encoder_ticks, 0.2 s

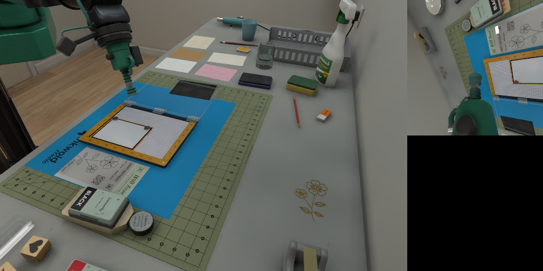R joints 65 94 56 63 -8 -67 -103, 315 -634 186, 8 -47 -88, -61 67 -42, 40. Torso joints 561. Camera 260 -1104 452, 31 71 -63, 92 -39 1
2792,3120,56,63,1962,1290,874,40,561

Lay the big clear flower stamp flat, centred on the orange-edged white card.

2769,3098,67,74,1941,1408,934,40,561
